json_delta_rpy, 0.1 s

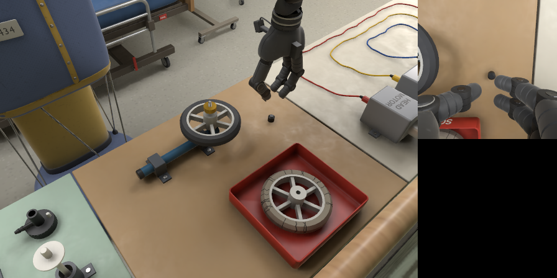R 660 383 867, -1 -1 -100, 13 99 -1, 17, tips 0 -20 175, 15 19 177, -15 21 177. Camera 1031 -121 1384, -52 41 -75, 64 77 -2

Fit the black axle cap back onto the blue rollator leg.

{"arm": {"position": {"x": 0.5, "y": 0.5, "z": -10.4}, "rotation": {"roll": -0.1, "pitch": 0.0, "yaw": 1.1}, "grip": 0.16}}
